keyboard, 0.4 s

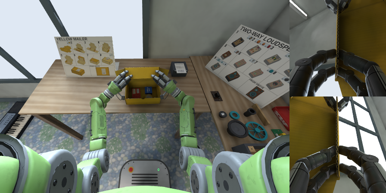R 63 488 505, -75 -34 57, 1 -87 -50, 0, tips 18 -6 145, 18 6 146, -18 7 145, -18 -5 145. L -97 488 502, 71 -34 62, -2 86 50, 0, tips 18 4 145, 18 -8 146, -18 -9 146, -18 3 145. Base. Head 0 55. Camera 687, 0 82 57, 100 0 0

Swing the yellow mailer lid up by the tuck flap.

R> r25 s13 k23 l1 index 0 1 2 ring 0 -1 1 L> d1 r26 s13 k23 l1 ring 0 0 2
